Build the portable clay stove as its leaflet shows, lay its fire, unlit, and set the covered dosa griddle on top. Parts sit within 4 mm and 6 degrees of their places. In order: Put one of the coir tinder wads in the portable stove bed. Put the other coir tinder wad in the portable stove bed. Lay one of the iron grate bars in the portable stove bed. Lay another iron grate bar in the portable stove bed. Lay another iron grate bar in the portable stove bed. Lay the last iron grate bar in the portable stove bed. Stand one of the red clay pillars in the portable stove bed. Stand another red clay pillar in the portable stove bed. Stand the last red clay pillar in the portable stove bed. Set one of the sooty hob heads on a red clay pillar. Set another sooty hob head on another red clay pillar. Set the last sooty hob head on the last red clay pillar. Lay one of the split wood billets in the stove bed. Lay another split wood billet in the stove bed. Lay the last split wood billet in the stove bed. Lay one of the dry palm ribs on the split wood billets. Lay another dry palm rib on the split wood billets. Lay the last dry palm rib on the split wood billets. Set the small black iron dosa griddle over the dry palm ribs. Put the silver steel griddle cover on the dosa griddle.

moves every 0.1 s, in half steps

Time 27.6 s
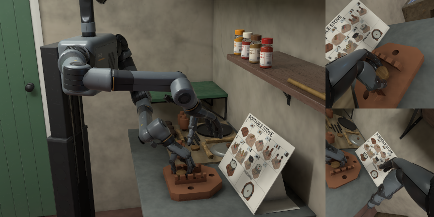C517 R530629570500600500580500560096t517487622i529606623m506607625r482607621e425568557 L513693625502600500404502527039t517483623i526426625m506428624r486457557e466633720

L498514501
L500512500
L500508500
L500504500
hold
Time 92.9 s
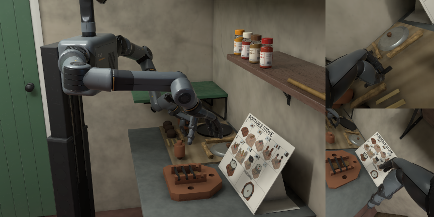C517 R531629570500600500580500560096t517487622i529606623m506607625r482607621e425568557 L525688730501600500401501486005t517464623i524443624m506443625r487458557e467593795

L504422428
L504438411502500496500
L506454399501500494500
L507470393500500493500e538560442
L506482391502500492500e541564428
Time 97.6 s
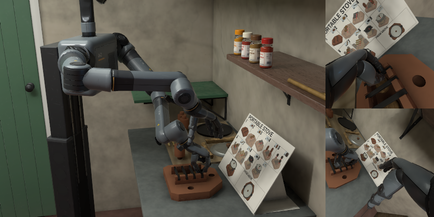C517 R530629570500600500580500560096t517487622i529606623m506607625r482607621e425568557 L534691623501600502401501489005t517464623i524443624m506443624r486457557e484614703

hold
L501500502t501486496
hold
hold
hold
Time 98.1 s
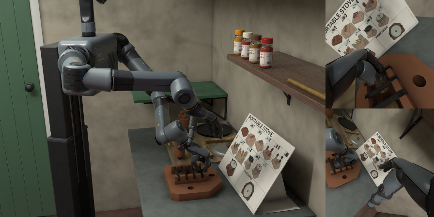C517 R530629570500600500580500560096t517487622i529606623m506607625r482607621e425568557 L534691623501600502401501489005t517465623i524443624m506443624r486457557e484614703

Lt501491497i500505498m500505498
Lt500498500i500501500m500501500
Lt500501500i500499500m500499500
Lt500501500i500499500m500499500
Lt500502500i500498500m500498500
Lt500502500i500497500m500497500
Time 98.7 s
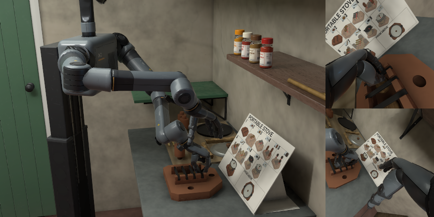C517 R530629570500600500580500560096t517487622i529606623m506607625r482607621e425568557 L534691623501600502401501489010t517467624i525441625m506441625r486457557e484614703

hold
Lm500498500r500501502
Li500499500m500498500r500501505
Lr500501505
Lr500501505
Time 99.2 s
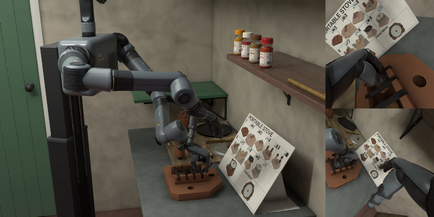C517 R530629570500600500580500560096t517487622i529606623m506607625r482607621e425568557 L534691624501600502401501489014t517468624i525438625m506438625r487458562e484614703

Lr500501505
Lr500501504
hold
L500496500
L500488500
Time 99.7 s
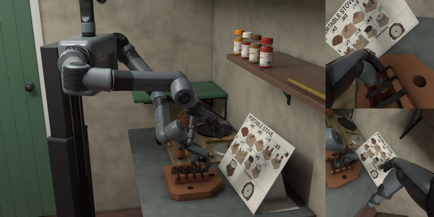C517 R530629570500600500580500560096t517487622i529606623m506607625r482607621e425568557 L534690623501600503401501489014t517468624i525438625m506438625r487459566e485614703

L500478500
L500474500
L500478500
L498488501
hold
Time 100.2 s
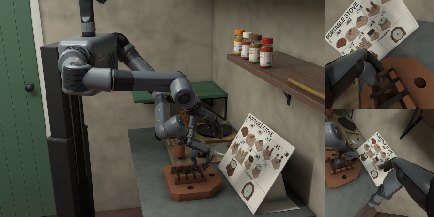C517 R530629570500600500580500560096t517487622i529606623m506607625r482607621e425568557 L534686623501600502401501489014t517468624i525438625m506438625r487459566e486613705

hold
L498486511t500501500i500499500
L493474526500504500500t500506500i501494500m500494500e526496543
L484476553498510501500t500512500i501488500m500489500
L476482580498516501500t500516500i501484500m500484500
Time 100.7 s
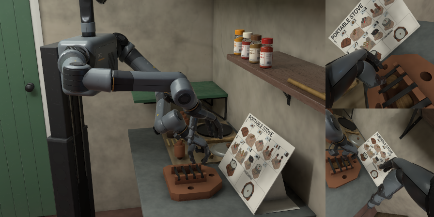C517 R530630569500600500580500560096t517487622i529606623m506607625r482607621e425568557 L531681632501600502400501494031t517477624i526429625m506429625r487459566e491613714

L469486596500520500500t500517500i502483500m500483500
L467488600500524500500t500515500i501486500m500486500e514494624
L467490600499526503500e509482625
L469490599499528503500e500474624
L467492600500528500500e492468620
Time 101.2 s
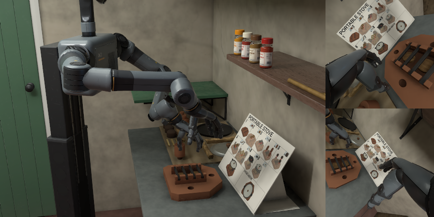C517 R530629570500600500580500560096t517487622i529606623m506607625r482607621e425568557 L523678656501600500401501515064t517494624i527413625m506413625r487459566e493611749

L468492602500526500500e484460615
L467492600501524502500e476452611
L468492594499522503500e472448599
L473500580499518503500
L481510562501512502500
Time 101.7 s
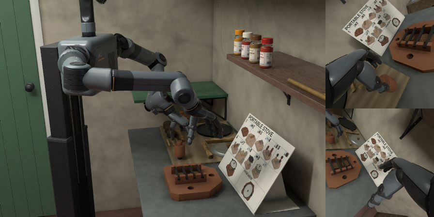C517 R530629570500600500580500561096t517487622i529606623m506607625r482607621e425568557 L514676681500600500407501536065t517495624i527413625m506413625r487459566e487599776

L490520535
L496524512500502500500
L500516500
hold
hold
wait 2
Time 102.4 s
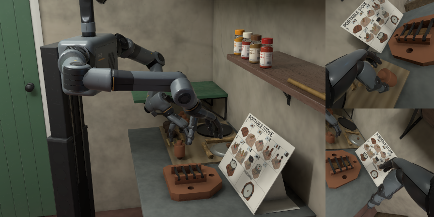C517 R530629570500600500580500560096t517487622i529606623m506607625r482607621e425568557 L513680686500600500408500538065t517495624i527413625m506413625r487459566e484599780

L499506503
L500514504
L500522504
L499526503
L498524501
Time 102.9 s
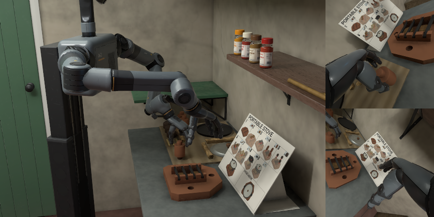C517 R530629570500600500580500560096t517487622i529606623m506607625r482607621e425568557 L513684687500600500408500538065t517495624i527413625m506413625r487459566e483601779

L500522500
L500518500e503504493
L500514500
L500508500
L500506500
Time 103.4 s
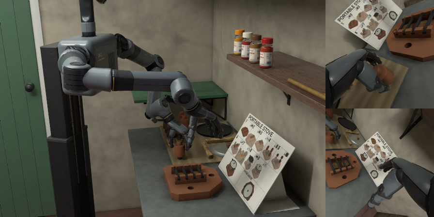C517 R531629570500600500580500560096t517487622i529606623m506607625r482607621e425568557 L513689687500600500408500538065t517495624i527413625m506413625r487459566e483602778

L500502500
hold
hold
Lt500496500i500505500m500505500
hold
Li500505500m500505500
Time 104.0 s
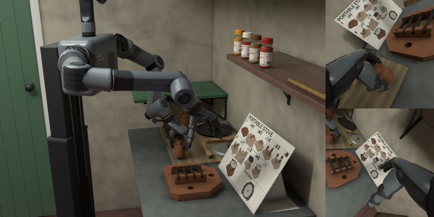C517 R530629570500600500580500560096t517487622i529606623m506607625r482607621e425568557 L513689687500600500408500538059t517492624i527416625m506416625r487459566e483603778

Lt500497500i500505500m500505500
Lt500497500i500505500m500505500
Lt500497500i500505500m500506500
Lt500496500i500505500m500506500
Lt500501500i500499500m500501500
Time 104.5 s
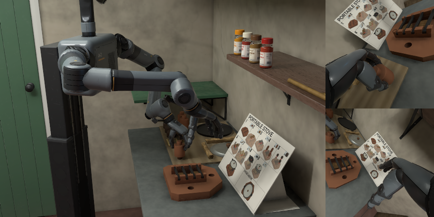C517 R531629570500600500580500560096t517487622i529606623m506607625r482607621e425568557 L513689687500600500408500538050t517489624i526422625m506423625r487459566e483603778

Lt500490499i500504499m500504498r500500499
Lt501478497i499510499m500509497r500500497
Lt502470494i499514498m500514496
Lt502472494r500500497
Lt503470494i499517497m500517496r500500497
hold
Lr500500497
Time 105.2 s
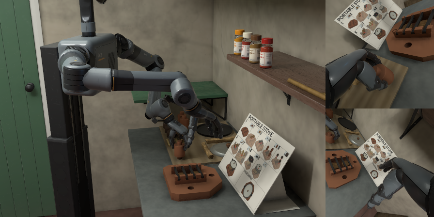C517 R530629570500600500580500560096t517487622i529606623m506607625r482607621e425568557 L513689687500600500408500538046t517486624i526424625m506425625r487459561e483603778

hold
Lt503470493r500499497
L498490501
L500472500
L502446492r500499499
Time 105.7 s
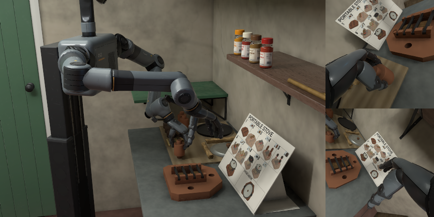C517 R531629570500600500580500560096t517487622i529606623m506607625r482607621e425568557 L513687687500600500408500538046t516486624i526424625m506425625r487458558e483601779

L500424478
L503418457500502500500e528478484
L507426434501504502500e540490459
L507444415501506502500e544506438
L509460404500506500500e542516425
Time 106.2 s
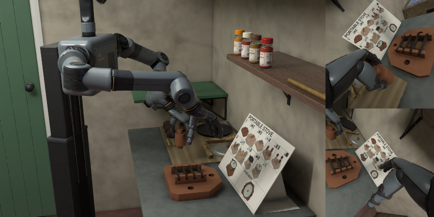C517 R530629570500600500580500560096t517487622i529606623m506607625r482607621e425568557 L514669673500600500409500540045t516486624i526424625m506425625r486457557e491598772

L510472401499506498500e537518417
L509478399500508500500e532518413
L509486399500508500500e528514410
L509492399499508498500e521512408
L510494398499508498500e515508409
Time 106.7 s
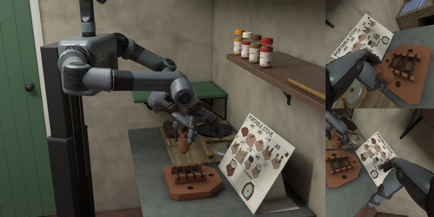C517 R530629570500600500580500560096t517487622i529606623m506607625r482607621e425568557 L517664648500600500411500546045t516486624i526424625m506425625r486457557e499603747

L509496396499510498500e510506408
L509498396497510499500e502504408
L509502399497508499500e496500410
L509510404499506498500e488500408
L508520409499506498500e480502410
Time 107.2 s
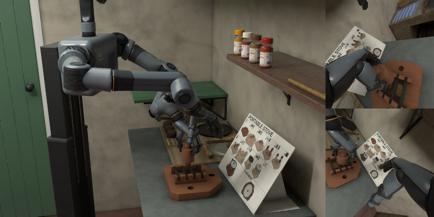C517 R531629570500600500580500560096t517487622i529606623m506607625r482607621e425568557 L520666617500600501415500553045t516486624i526424625m506425625r486457557e500603721

L507530422e476504423
L507538441497504499500
L504542462
L504540481
L503536493
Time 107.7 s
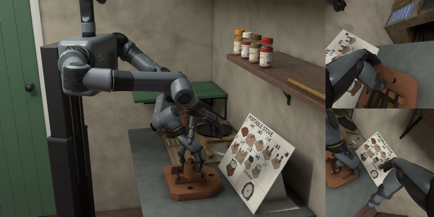C517 R531629569500600500580500560096t517487622i529606623m506607625r482607621e425568557 L522676602500600500417500556045t516486624i526424625m506425625r486457557e493606705

L501528502
L499516503
hold
hold
hold
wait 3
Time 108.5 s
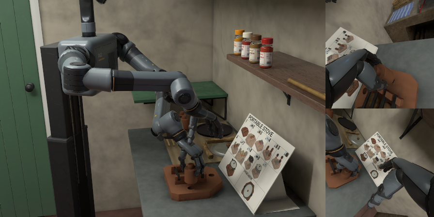C517 R531629570500600500580500560096t517487622i529606623m506607625r482607621e425568557 L522680602501600500417501556045t516486624i526424625m506425625r486457557e491607704

hold
L499500503
L499506503
L499508503
L498508501
L498510501502500499500
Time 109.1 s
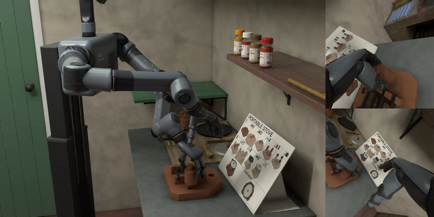C517 R531629570500600500580500560096t517487622i529606623m506607625r482607621e425568557 L522682603501600500417501556045t516486624i526424625m506425625r486457557e491608704

L498510501
L498508501
L498506501
L501508502t504470494m500516495
L501508502
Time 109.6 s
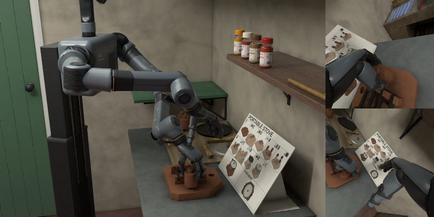C517 R531629570500600500580500560096t517487622i529606623m506607625r482607621e425568557 L522685603501600501417501556046t517487624i526424625m506425625r486457557e489609703

L498508501
L497508499
L500508500
L500508500
L500508500
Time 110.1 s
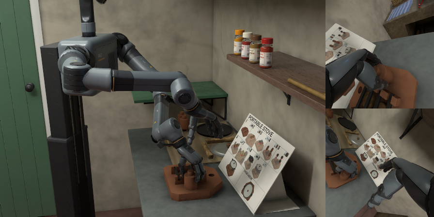C517 R531629570500600500580500560096t517487622i529606623m506607625r482607621e425568557 L522688603501600501417501556046t517487624i526424625m506425625r486457557e488610702

L500506500
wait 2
Lt503471494i499515497m500514495
L498502501t501486498i499507499m500507498
Lt500501500i500499500m500500501
Lm500499500
Lt500501500i500499500m500499500
Lt500501500i500498500m500498500
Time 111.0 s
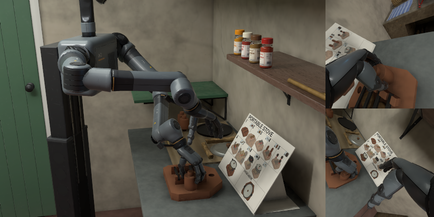C517 R530629570500600500580500560096t517487622i529606623m506607625r482607621e425568557 L522688603501600500417501556050t517489624i526422625m506423625r486457557e487610702

Lt500503500i500497500m500497500
Lt500506500i501492500m500491499r500501504
Lt500503500i501494500m500493499r500502506
Lt499500500i500497500r500502507
Lt500498500m500499500r500501505
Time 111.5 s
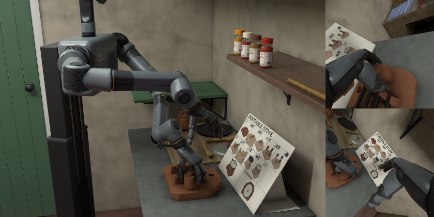C517 R530629570500600500580500560096t517487622i529606623m506607625r482607621e425568557 L522689603501600500417501556061t517493624i527415625m506415625r487460564e487611702

Lm500501500r500500503
Lt500499500r500500502
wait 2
L500486500e510490505
L500466500e519484511
L503442508e530480524
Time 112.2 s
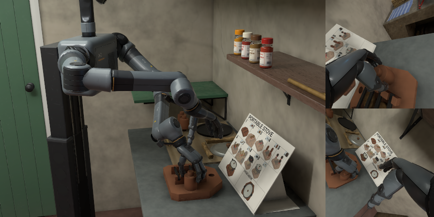C517 R530629570500600500580500560096t517487622i529606623m506607625r482607621e425568557 L522686603501600500417501556059t517491624i527415625m506416625r487460566e489609703

L500424519500498500500e536476537
L502436547500496500500e538482559
L501468583500494500500e534496585
L503494608500490500500e526506602
L503500615501488502500e515506604
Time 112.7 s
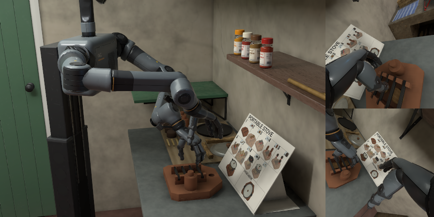C517 R530629569500600500580500560096t517487622i529606623m506607625r482607621e425568557 L522673616502600500415502553059t517491624i527415625m506416625r487460566e498606722

L502502613501488502500e506502601
L504504612501488502500e500496600
L502504613501488502500e495494599
L501504612503488501500e489490597
L502504613502486499500e484486594
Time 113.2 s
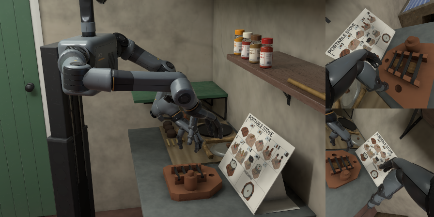C517 R530629570500600500580500560096t517487622i529606623m506607625r482607621e425568557 L522673649501600500409501542059t517491624i527415625m506416625r487460566e497605749

L502504613500486500500e479480592
L502504613501486502500e473476591
L502502610501484502500e469472584
L502502610501484502500e465466582
L501504612503484501500e463460579
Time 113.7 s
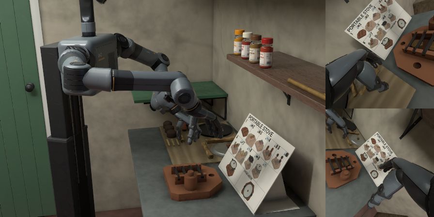C517 R530629570500600500580500560096t517487622i529606623m506607625r482607621e425568557 L523674677501600499405501530059t517491624i527415625m506416625r487460566e489598774

L501502612502484499500e459458572
L502502610500486500500e456450569
L502502610501486502500e455446563
L502502610501484502500e455442555
L502502610500484500500e455438548
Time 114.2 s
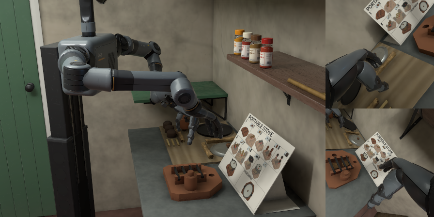C517 R530629570500600500580500560096t517487622i529606623m506607625r482607621e425568557 L523674710500600500401500514059t517491624i527415625m506416625r487460566e477584792

L502502610500486500500e455438541
L501502612500486500500e459438532
L502502610500486500500
L502502610500486500500
L502502610500486500500
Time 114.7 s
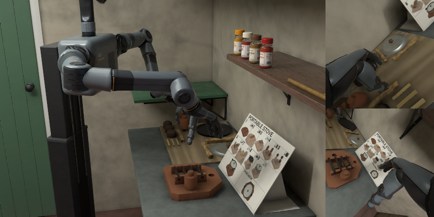C517 R530629570500600500580500560096t517487622i529606623m506607625r482607621e425568557 L523675738501600500400501502059t517491624i527415625m506416625r487460566e466567800

L502502610501488502500
L504500612501488502500
L501500609500488500500
L501502609500490500500
L501506597500492500500
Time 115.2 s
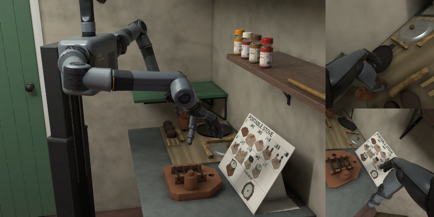C517 R530629570500600500580500560096t517487622i529606623m506607625r482607621e425568557 L523675771500600500401500490059t517491624i527415625m506416625r487460566e459555801

L502512580500492500500
L502520554
L501526523
L500520504
hold
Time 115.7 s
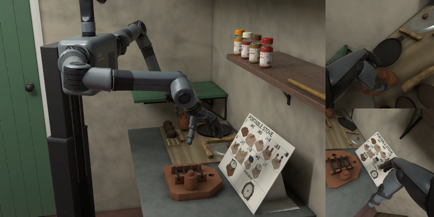C517 R530629570500600500580500560096t517487622i529606623m506607625r482607621e425568557 L523680783500600500401500486059t517491624i527415625m506416625r487460566e459557802

hold
hold
hold
hold
L500508500t500503500i500497500m500497500
L498514501500498500500
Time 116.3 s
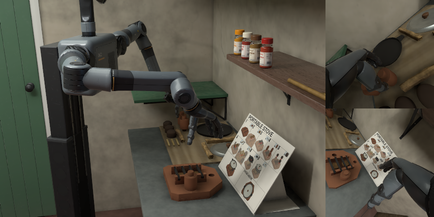C517 R530629570500600500580500560096t517487622i529606623m506607625r482607621e425568557 L523681783500600500401500486060t517492624i527415625m506415625r487460566e459557802

L498520501
L498524501
L500526500
L500522500
L500518500
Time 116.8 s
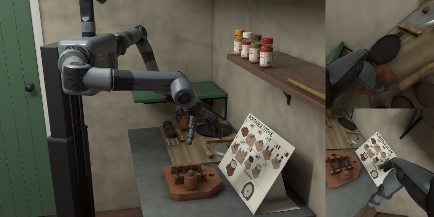C517 R530629570500600500580500560096t517487622i529606623m506607625r482607621e425568557 L523688783500600500401500486065t517494624i527413625m506413625r487460566e460563802

L500514500
L500508500
L500504500
hold
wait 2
Lt500495500i500504500m500505500
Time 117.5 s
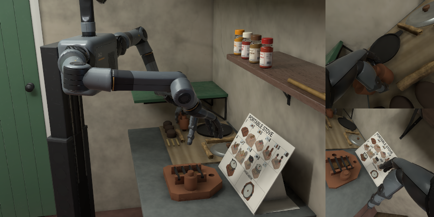C517 R530629570500600500580500560096t517487622i529606623m506607625r482607621e425568557 L523689783500600500401500486065t517494624i527413625m506413625r487460566e460565802

hold
Li500504500m500505500
Lt500496500i500504500m500505500
Lt500496500i500504500m500505500
Li500504500m500505500
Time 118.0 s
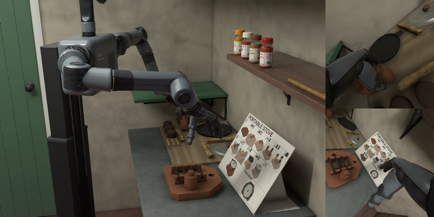C517 R530629570500600500580500560096t517487622i529606623m506607625r482607621e425568557 L523689783500600500401500486051t517488624i527419625m506421625r487460566e460565802

Lt500501500i500505500m500501500
Li500505500
Lt500495499i500502499m500503499
Lt501482498i500506499m500508498r500500498
Lt502472495i499511498m500512497r500500497
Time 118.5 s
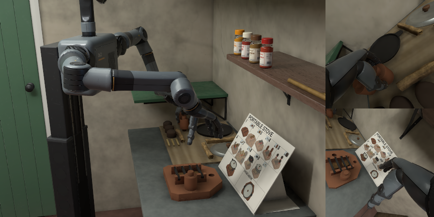C517 R530629570500600500580500560096t517487622i529606623m506607625r482607621e425568557 L523689783500600500401500486047t517486623i526422625m506422624r487460565e460565802

Lt502471494i499514498m500514496r500500497
Lt502471494i499516498m500516496r500500497
Lr500500497
Lt503471493i499515497r500500497
Lr500500497
